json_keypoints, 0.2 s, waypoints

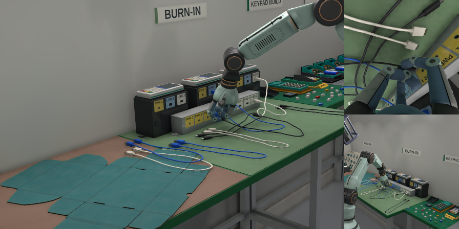R 540 272 829, 27 -1 -96, 96 -3 27, 13, tips 0 27 98, 8 2 128, -9 3 129. Base. Camera -528 1545 1338, 69 -67 -27, -70 -71 -6
{"arm": {"points": [507.1, 272.5, 944.2, 524.0, 272.1, 824.3, 556.2, 271.1, 833.5], "thumb": [0.0, 26.8, 98.0], "index": [7.9, 2.2, 128.3], "middle": [-8.9, 2.6, 128.5]}, "base": [0.0, 0.0, 0.000]}

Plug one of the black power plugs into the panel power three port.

{"arm": {"points": [507.9, 271.9, 942.3, 531.6, 271.6, 824.2, 550.8, 271.0, 829.8], "thumb": [0.0, 26.8, 97.9], "index": [-1.4, 1.8, 122.3], "middle": [-0.6, 2.4, 123.5]}, "base": [-0.1, 0.0, 0.000]}
